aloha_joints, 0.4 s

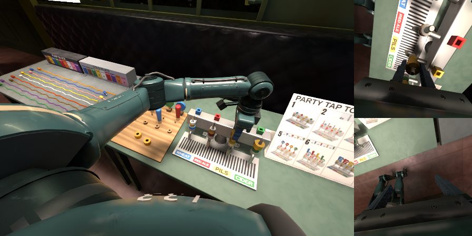R joints 9 111 12 121 -61 97 -147, 309 -368 384, 0 0 -100, 0 -100 0, 110. L joints 74 13 -77 77 73 -95 163, 508 31 162, 0 0 -100, 98 21 0, 34. Torso joints 436. Base. Head 32 45. Camera 99 43 586, 60 37 -71, 52 -85 0
[1.289, 0.235, -1.346, 1.338, 1.267, -1.658, 2.843, 0.31, 0.152, 1.936, 0.218, 2.113, -1.065, 1.687, -2.558, 1.00, 0.436, 0.000, 0.000, 0.000, 0.551, 0.786]

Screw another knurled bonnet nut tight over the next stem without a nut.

[1.267, 0.232, -1.355, 1.326, 1.249, -1.636, 2.835, 0.25, 0.150, 1.937, 0.219, 2.112, -1.065, 1.686, -2.559, 1.00, 0.436, 0.000, 0.000, 0.000, 0.550, 0.786]
